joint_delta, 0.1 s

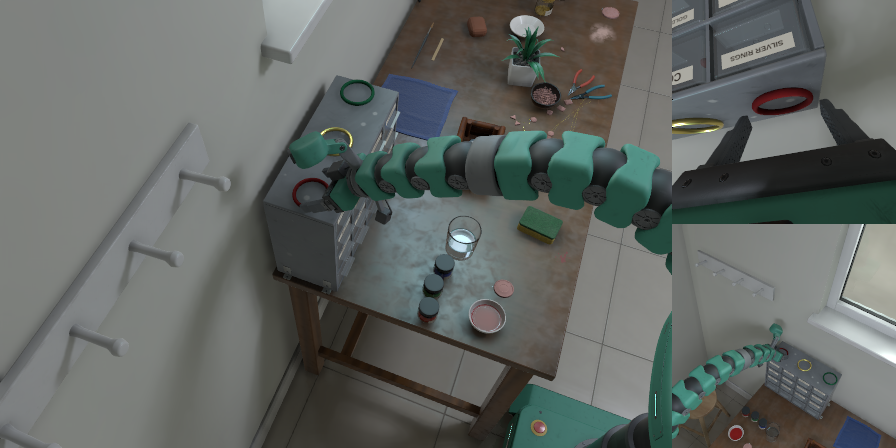R joints -1 17 5 16 -7 5 1, 864 -66 1089, 74 -5 -67, 7 100 0, 87. Torso joints 399. Camera 534 576 2069, 23 -50 -84, -92 -38 -2

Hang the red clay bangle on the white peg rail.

R494507504494503501495498
